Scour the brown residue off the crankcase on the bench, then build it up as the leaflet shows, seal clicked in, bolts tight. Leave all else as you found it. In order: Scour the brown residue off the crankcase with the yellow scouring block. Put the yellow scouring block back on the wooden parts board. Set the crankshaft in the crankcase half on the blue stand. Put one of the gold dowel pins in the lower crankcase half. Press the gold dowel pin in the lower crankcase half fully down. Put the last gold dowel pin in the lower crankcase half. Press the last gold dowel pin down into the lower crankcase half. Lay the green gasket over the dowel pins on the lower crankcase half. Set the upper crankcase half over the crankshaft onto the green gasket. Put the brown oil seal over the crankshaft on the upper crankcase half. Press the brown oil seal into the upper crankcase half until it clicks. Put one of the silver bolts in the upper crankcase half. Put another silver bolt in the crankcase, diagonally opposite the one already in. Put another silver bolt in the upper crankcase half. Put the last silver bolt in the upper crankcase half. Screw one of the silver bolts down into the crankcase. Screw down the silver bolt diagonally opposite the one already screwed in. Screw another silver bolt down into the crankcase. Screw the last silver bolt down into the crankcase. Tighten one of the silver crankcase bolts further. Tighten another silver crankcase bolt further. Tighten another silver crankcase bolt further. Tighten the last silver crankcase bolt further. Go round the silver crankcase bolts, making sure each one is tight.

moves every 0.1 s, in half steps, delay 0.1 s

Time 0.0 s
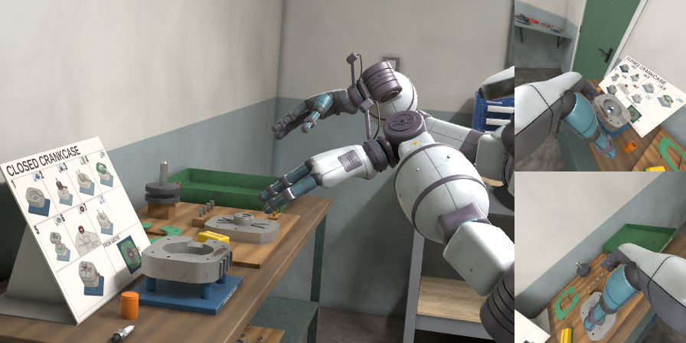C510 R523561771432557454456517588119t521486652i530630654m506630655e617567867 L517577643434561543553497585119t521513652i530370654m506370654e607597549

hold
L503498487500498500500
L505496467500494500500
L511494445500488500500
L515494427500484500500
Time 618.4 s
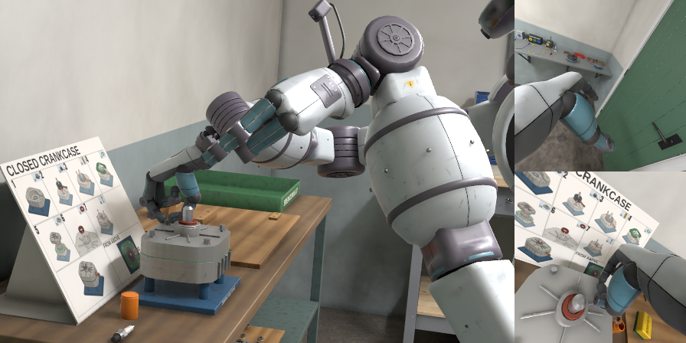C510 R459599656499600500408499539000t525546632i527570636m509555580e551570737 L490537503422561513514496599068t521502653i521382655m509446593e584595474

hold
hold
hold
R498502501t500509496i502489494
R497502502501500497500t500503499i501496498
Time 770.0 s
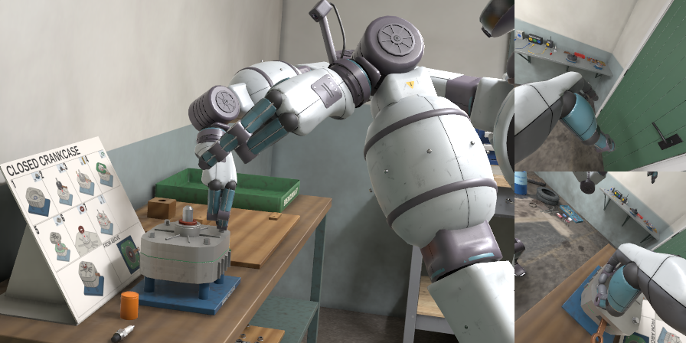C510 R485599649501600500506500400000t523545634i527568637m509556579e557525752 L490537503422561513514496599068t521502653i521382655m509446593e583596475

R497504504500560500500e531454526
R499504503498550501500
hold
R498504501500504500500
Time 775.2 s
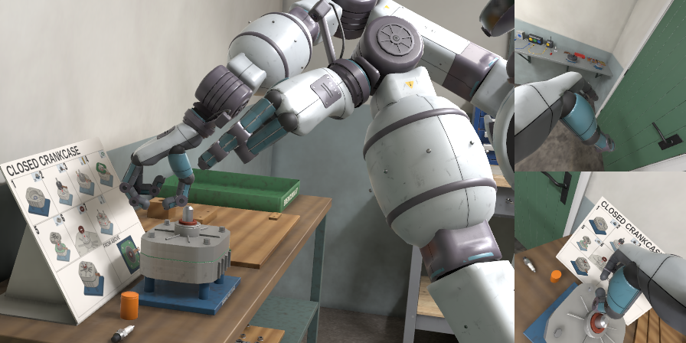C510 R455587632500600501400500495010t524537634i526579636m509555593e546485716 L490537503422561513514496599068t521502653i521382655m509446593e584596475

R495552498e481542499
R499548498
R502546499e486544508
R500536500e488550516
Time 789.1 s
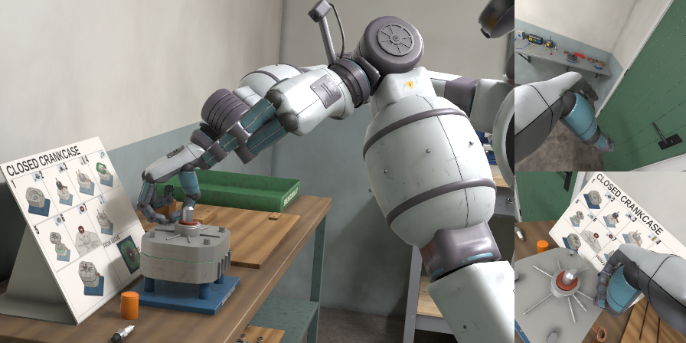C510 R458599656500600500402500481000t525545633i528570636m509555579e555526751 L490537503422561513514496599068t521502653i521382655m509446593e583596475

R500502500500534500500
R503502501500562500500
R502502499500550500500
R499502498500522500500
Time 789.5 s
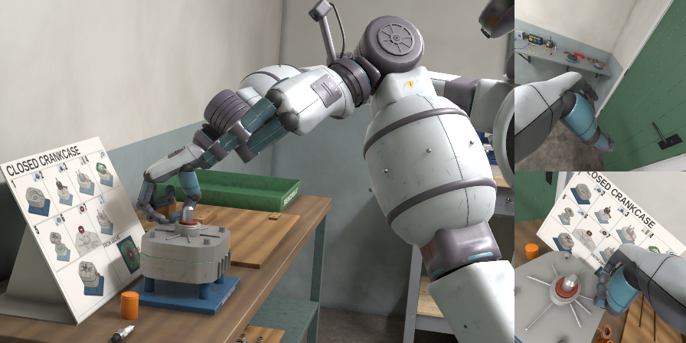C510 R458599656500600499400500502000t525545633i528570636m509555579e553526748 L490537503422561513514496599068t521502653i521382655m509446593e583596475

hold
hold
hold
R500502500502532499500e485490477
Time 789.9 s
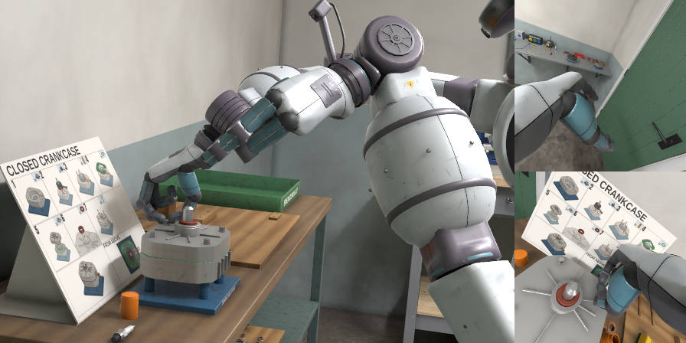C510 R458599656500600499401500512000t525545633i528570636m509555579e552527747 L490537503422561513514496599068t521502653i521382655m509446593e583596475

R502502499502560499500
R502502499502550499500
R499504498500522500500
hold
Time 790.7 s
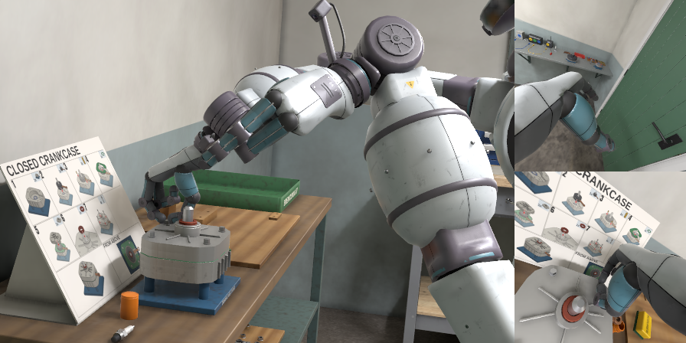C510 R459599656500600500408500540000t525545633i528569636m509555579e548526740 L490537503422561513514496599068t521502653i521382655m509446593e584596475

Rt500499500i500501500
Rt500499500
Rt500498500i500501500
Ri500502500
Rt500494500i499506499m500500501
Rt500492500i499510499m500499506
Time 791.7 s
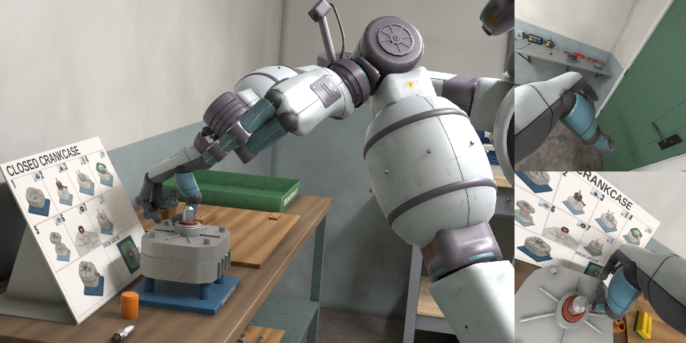C510 R459600656500600500408500540011t525537633i527580636m509555586e548526740 L490537503422561513514496599068t521502653i521382655m509446593e584596475

Rm500500505
Rt500500501m500500503
hold
R500500500500494500500
R498500501500466500500e514500522
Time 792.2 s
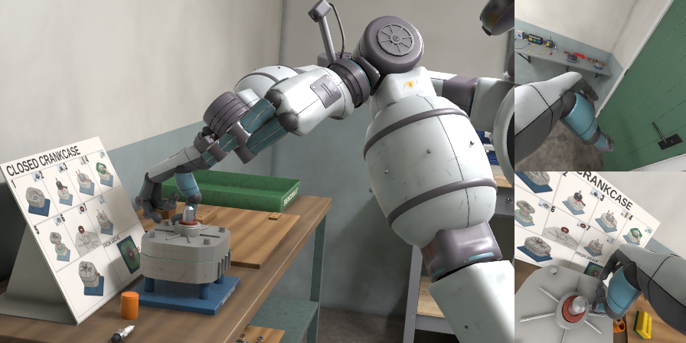C510 R459600656500600500408500540010t525537633i527580636m508555593e548526740 L490537503422561513514496599068t521502653i521382655m509446593e584596475

R498502501500436500500
R499500503500418500500e537502550
R498498501498416501500
R497498499498420501500
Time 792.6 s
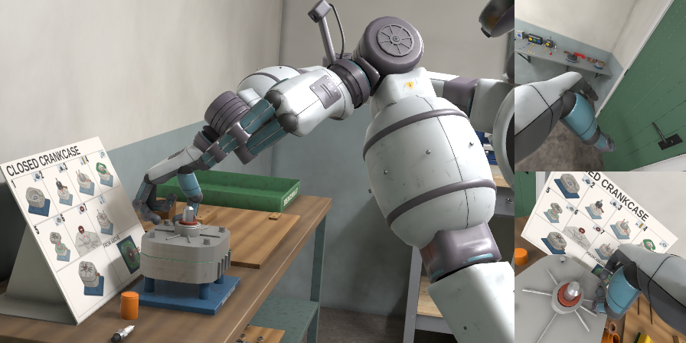C510 R458600656500600501401500512010t525537634i527580636m508555593e552526747 L490537503422561513514496599068t521502653i521382655m509446593e583596475

R499502498497424499500e520496523
R496500497497428499500
R497498499496432500500e508508510
R499500498496434500500
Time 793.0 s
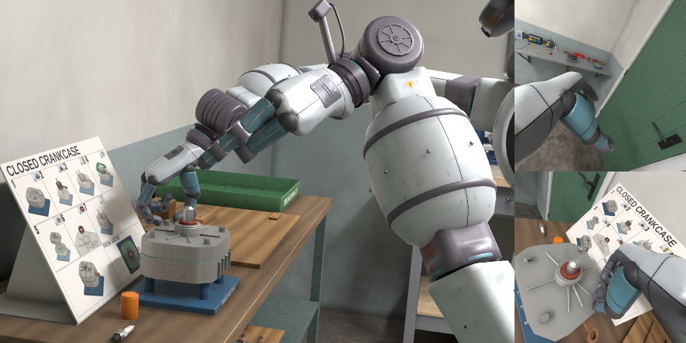C510 R458600656500600501409501458010t525537634i527580636m508555593e556526752 L490537503422561513514496599068t521502653i521382655m509446593e583596475

R497498499497434499500e497554499
R498500497499434498500e489590488
R498502497499430498500e484610475
R499502498499424498500
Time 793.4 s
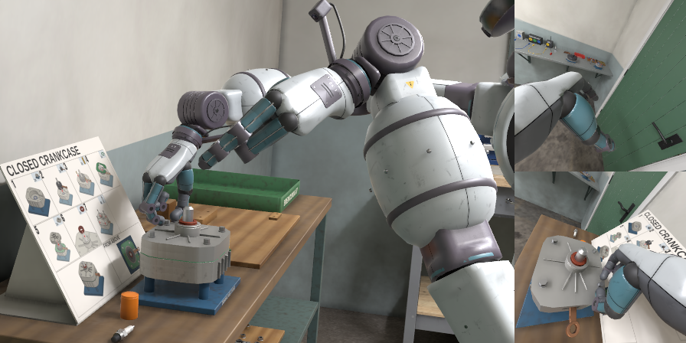C510 R458599656500600501442500418010t525537634i527580636m508555593e556536751 L490537503422561513514496599068t521502653i521382655m509446593e584596475

R499500498500418500500
R500498496500416500500
R502500495499430498500
R501500497499460498500
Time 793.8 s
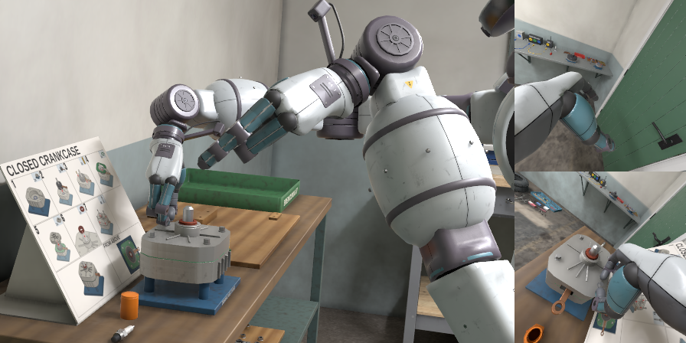C510 R458600655499600500494500400010t525537634i527580636m508555593e549549742 L490537503422561513514496599068t521502653i521382655m509446593e584596475

hold
hold
hold
R499500498502500499500t500501500i500498500
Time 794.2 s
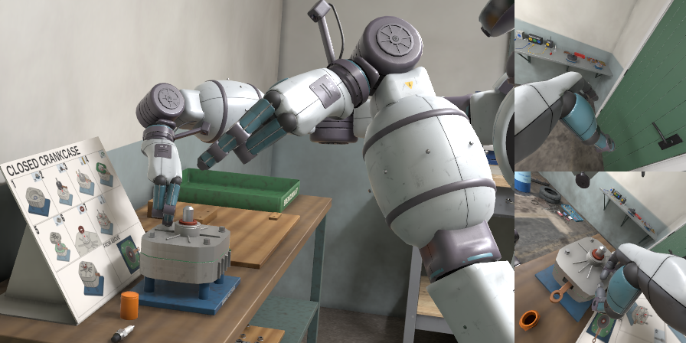C510 R458600655500600499511499401010t525537634i527580636m508555593e546550737 L490537503422561513514496599068t521502653i521382655m509446593e584596475

R497502495503500498500t500505500i500495500
R500502496503502498500i500495500
Ri500494500
Rt500503500i501494500
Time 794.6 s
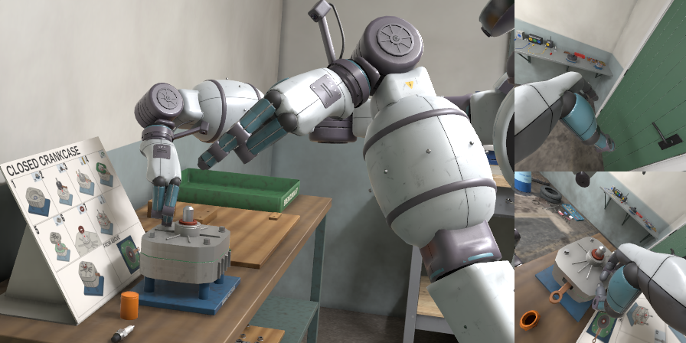C510 R458600654501600501511501401005t525540634i527576636m508555593e545550736 L490537503422561513514496599068t521502653i521382655m509446593e584596475

R498498501498508501500i501494500
R498500501500534500500t500503500i501494500e521492534
R499500503500558500500t499499500i500494500
R501500502501548502500t500505497i501495497m500500498
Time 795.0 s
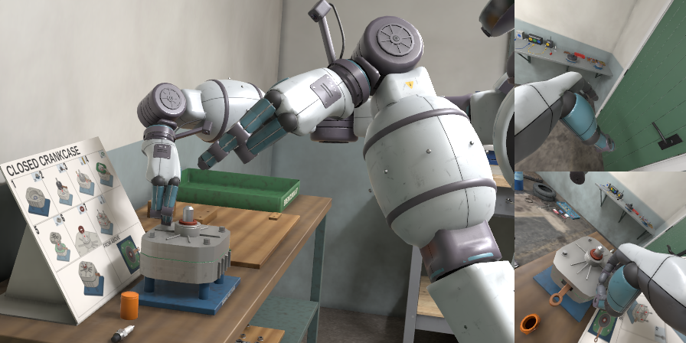C510 R457600654501600501501501400000t525543634i528569636m508555593e547549738 L490537503422561513514496599068t521502653i521382655m509446593e584596475

R501500502t501511494i502490493m500499496
R501502502498504501500t502516491i503485489
R500502500t503515493m500500496
Rt502516493i503483490m500500496
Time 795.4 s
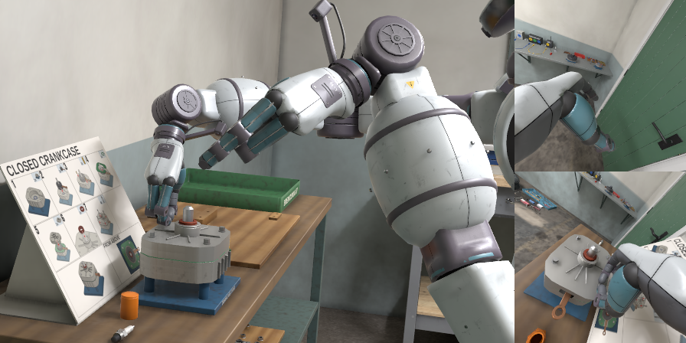C510 R458600655500600501480501402000t524544632i528569636m508554590e550548744 L490537503422561513514496599068t521502653i521382655m509446593e583596475

R501502502500518500500m500500496
R501502502500550500500m500500496e523478533
R499502503501556502500i504483489m500500496
R499502503501534502500
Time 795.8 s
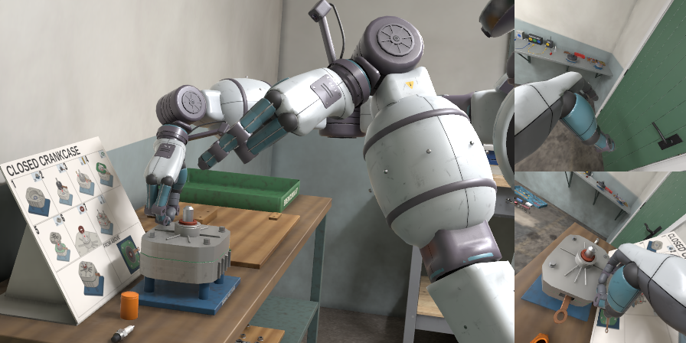C510 R458599655501600501466501406000t524544633i527569637m508554585e552547747 L490537503422561513514496599068t521502653i521382655m509446593e584596475

Rm500500496
hold
hold
R498504501500528500500m500502498
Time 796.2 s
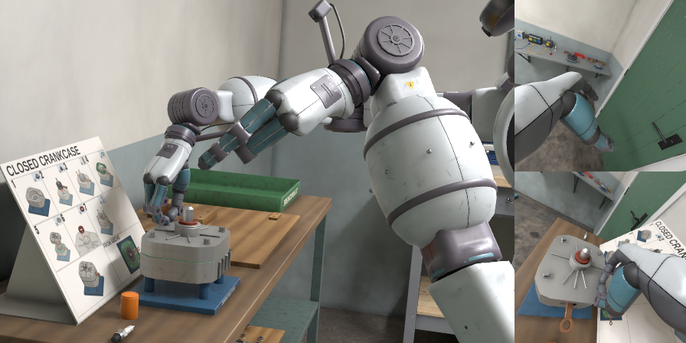C510 R458599655500600501452501412000t524544633i527569637m508554580e554544749 L490537503422561513514496599068t521502653i521382655m509446593e584596475

R499504503500554500500
R501502502498552501500e512470518
hold
R500502500500508500500
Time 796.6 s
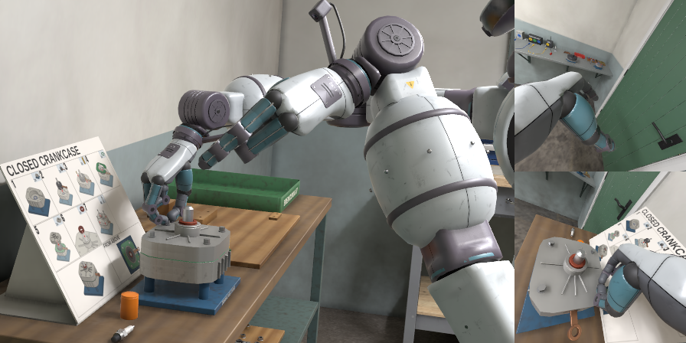C510 R458599655501600501431501427000t524544633i527569637m508556578e556541752 L490537503422561513514496599068t521502653i521382655m509446593e584596475

hold
hold
R500504500501526502500e505510504
R501504502501554502500e507536505
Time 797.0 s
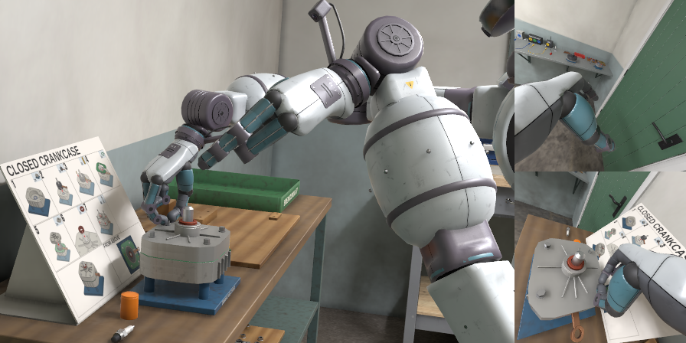C510 R458599655501600500429501430000t524544633i527569637m508556578e556540752 L490537503422561513514496599068t521502653i521382655m509446593e584596475

R501502502501552502500e504546500
R500502500500528500500
hold
hold
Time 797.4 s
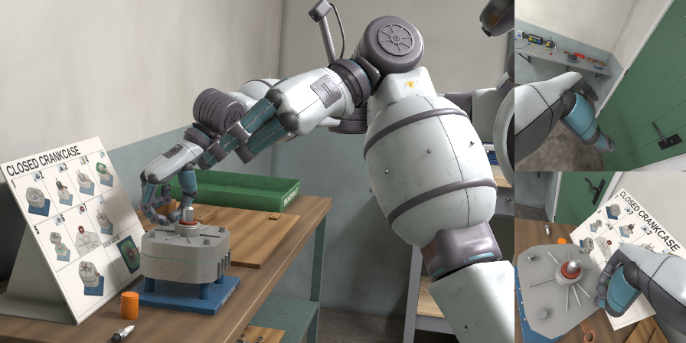C510 R458599655500600501412501453000t524544633i527569637m508556578e557546753 L490537503422561513514496599068t521502653i521382655m509446593e584596475

R500502500500506500500
R501504502500532500500
R501504502500556500500
R501502502501548502500
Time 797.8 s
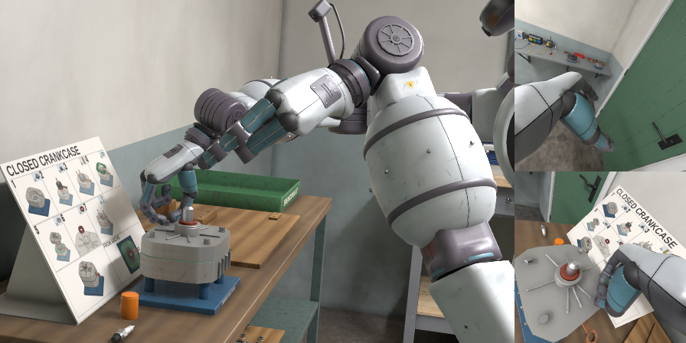C510 R458599656500600500408501461000t524545633i527569637m508556578e557546752 L490537503422561513514496599068t521502653i521382655m509446593e584596475

hold
R500502500502506499500
hold
Rt502515493i504482488
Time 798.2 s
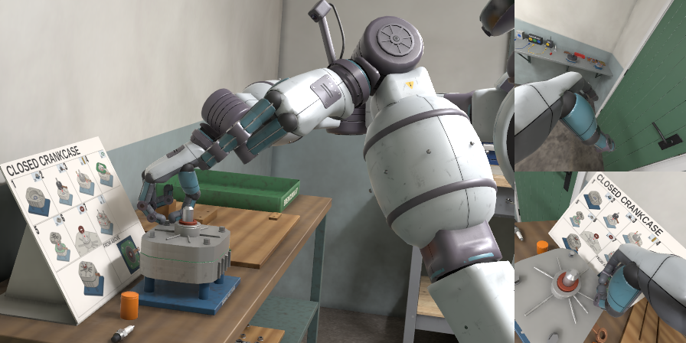C510 R458599656500600501402500481000t524545633i527569637m508556578e556546751 L490537503422561513514496599068t521502653i521382655m509446593e584596475

R500502500500514500500
R503504501500546500500e482496480
R503504501501556502500
R502502499503538501500
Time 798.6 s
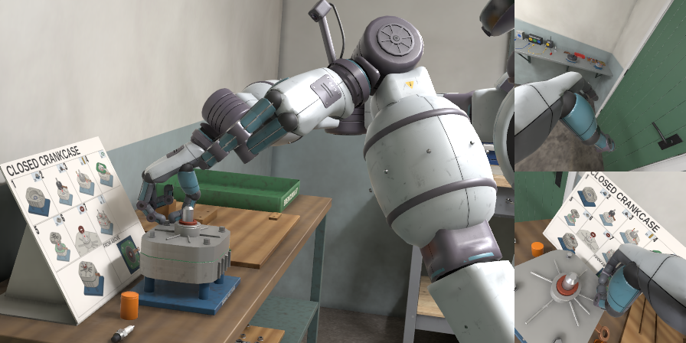C510 R458599656501600500400501495000t525545633i527569637m508556578e554546749 L490537503422561513514496599068t521502653i521382655m509446593e584596475

hold
hold
hold
Rt501512495i503485490
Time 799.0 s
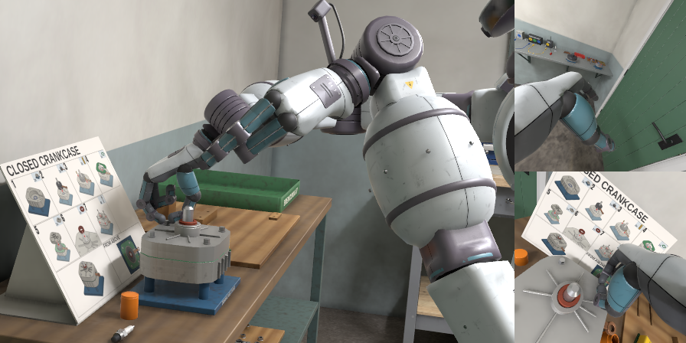C510 R458599656500600501401500511000t524545633i527569637m508556578e552545747 L490537503422561513514496599068t521502653i521382655m509446593e583596475

Rt500505498i501494496
Rt500499500i499500500
Ri499501500
Rt500498500i500501500
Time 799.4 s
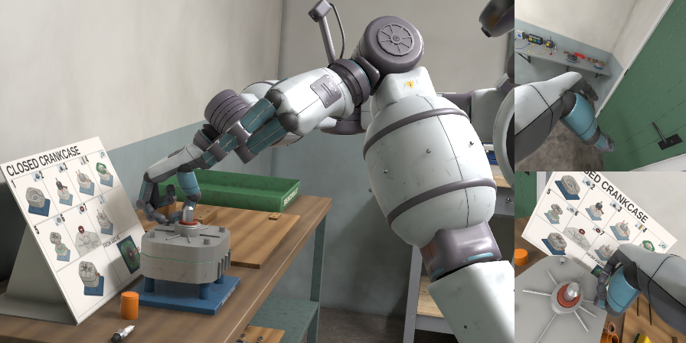C510 R458599656500600501401500511000t524544633i527569637m508556578e552545747 L490537503422561513514496599068t521502653i521382655m509446593e583596475

Ri500502500
R500502500t500497500i499503500
Rt500494500i499508499m500499504
Rt500492500i499509499m500499507
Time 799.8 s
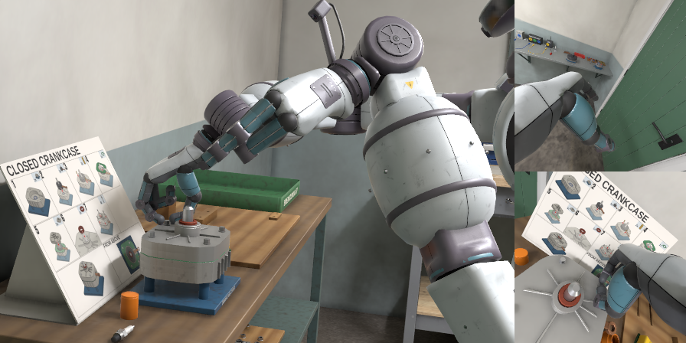C510 R458600656500600501401500511002t524542633i527572637m508556578e552546747 L490537503422561513514496599068t521502653i521382655m509446593e583596475

Rt500495500m500500507
Rt500499500i500502499m500500508
Rm500500507
Rm500499506
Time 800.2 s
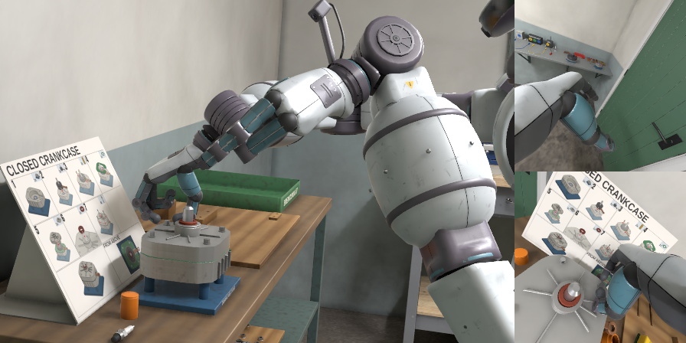C510 R458600656500600501401500511011t524536633i526580635m508555588e552546747 L490537503422561513514496599068t521502653i521382655m509446593e583596475

hold
hold
R500500500497466499500m500500501
R500502500496434500500e533504539
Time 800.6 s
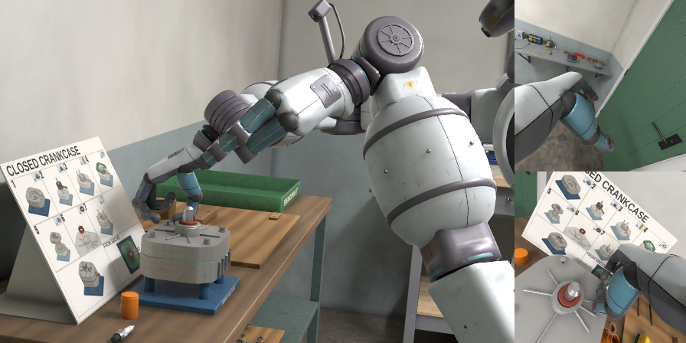C510 R458600656500600501400500510010t524537633i526579635m508554592e552546747 L490537503422561513514496599068t521502653i521382655m509446593e583596475

R500500504497418502500
R499500503497418502500e521494525
R497500499498420501500e510488515
R496500497497422499500
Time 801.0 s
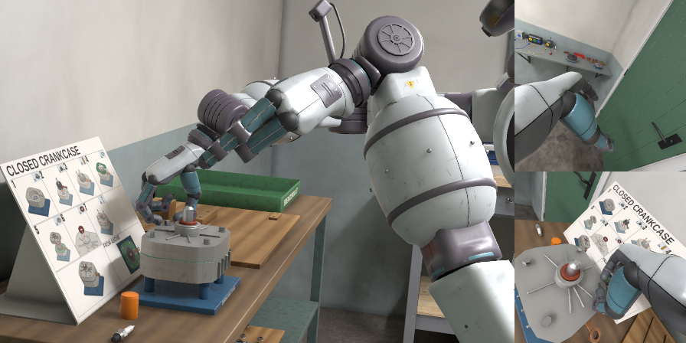C510 R458600656500600501410500456010t524537633i526579635m508554593e557546753 L490537503422561513514496599068t521502653i521382655m509446593e584596475

R496498497497424499500
R497500499497426499500
R497500499498424501500
R499502498497420499500e469526456
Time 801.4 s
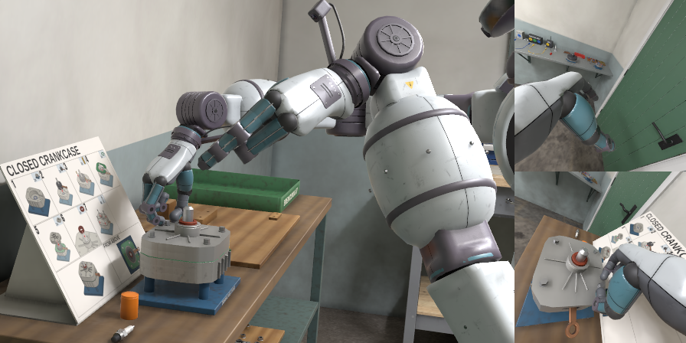C510 R458600655500600500445500417010t524537633i526579635m508554593e556547752 L490537503422561513514496599068t521502653i521382655m509446593e583596475

R498502497499416498500
R500500496500414500500
R500502496500426500500
R499500498499458498500
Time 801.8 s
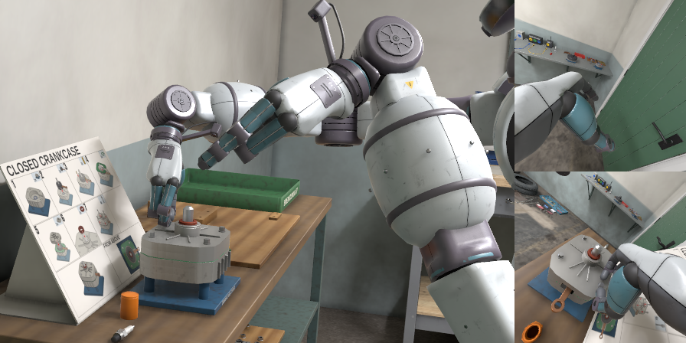C510 R458600655499600499500499400010t524537633i526579635m508554593e549552741 L490537503422561513513496599068t521502653i521382655m509446593e584596475

R499500498501484497500
hold
R502498499
Ri500499500
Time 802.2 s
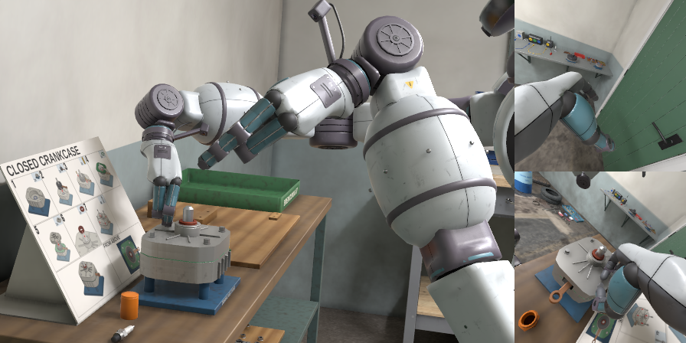C510 R458600655500600499512499401010t524537633i526579635m508554593e546553735 L490537503422561513514496599068t521502653i521382655m509446593e584596475

R499500503502502499500t500504500i500496500
R500502504503504501500i500495500e501490506
R500500504503504501500t500504500
Rt500503500i501495500
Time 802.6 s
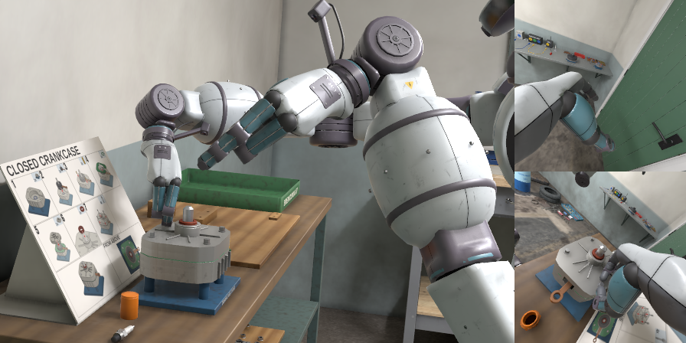C510 R458600655500600501511501401005t524540633i526575635m508554593e546552736 L490537503422561513514496599068t521502653i521382655m509446593e584596475

R500500500500502500500i501495500
R499502498500504500500t500503500i501495500
R498502501500528500500t500503500i500501500
R497500504500556500500t500504500
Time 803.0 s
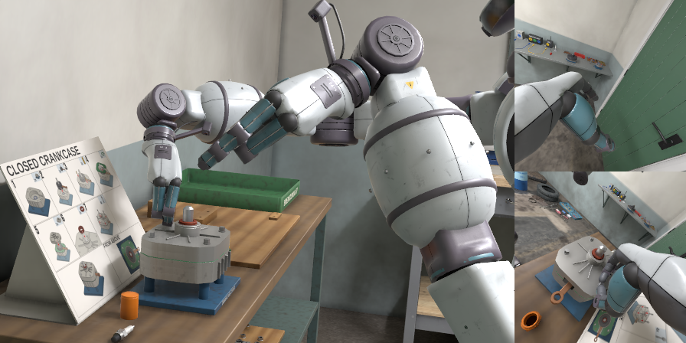C510 R458600655500600501507501400000t524543633i527571635m508554593e546552737 L490537503422561513514496599068t521502653i521382655m509446593e584596475

R500500504498552501500t500503498i500496498m500500499e531492547
R501498502498526501500t501504498i501492497m500500497
R500500500i502490496m500499496
Rt501504498i502491496m500500496
